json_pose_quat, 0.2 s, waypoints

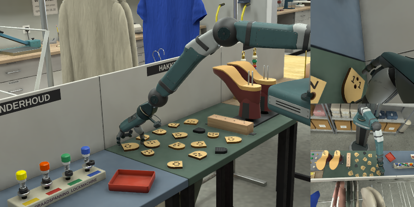R 585 504 826, 34 -12 -93, 34 94 0, 50, tips 15 2 124, 15 92 125, 6 43 69. Base. Camera -925 1005 1440, 89 -36 -28, -39 -92 -4
{"arm": {"position": [0.585, 0.504, 0.826], "rotation": [0.184, 0.171, 0.968, -0.031], "gripper": 0.050, "thumb": [0.015, 0.002, 0.124], "index": [0.015, 0.092, 0.125], "middle": [0.006, 0.043, 0.069]}, "base": [0.000, 0.000, 0.000]}

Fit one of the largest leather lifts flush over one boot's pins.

{"arm": {"position": [0.587, 0.506, 0.826], "rotation": [0.031, 0.358, 0.933, -0.010], "gripper": 0.056, "thumb": [0.015, -0.002, 0.124], "index": [0.015, 0.094, 0.125], "middle": [0.006, 0.043, 0.074]}, "base": [0.000, 0.000, 0.001]}
